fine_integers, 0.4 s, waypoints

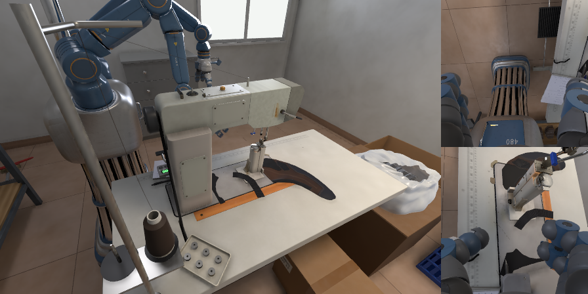R 484 -349 201, 58 -34 -74, -13 -94 33, 56, tips 0 -40 111, 15 39 112, -15 39 112. L 524 -69 326, 0 0 -100, 0 -100 0, 115, tips 0 72 116, 15 -71 117, -15 -71 117. Camera 164 -1032 641, 35 74 -57, 91 -42 2
48357,-34872,20060,26367,-220,8869,5606,0,-3999,11087,1526,3868,11236,-1525,3866,11236,52384,-6883,32639,31410,-3,-8,11460,0,7197,11557,1522,-7066,11729,-1519,-7066,11729

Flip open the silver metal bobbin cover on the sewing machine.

50732,-39128,17958,23331,-3871,12754,5637,0,-4067,11095,1526,3846,11261,-1525,3845,11261,52375,-6890,32627,31411,-2,-8,11460,0,7197,11557,1522,-7066,11729,-1519,-7066,11729
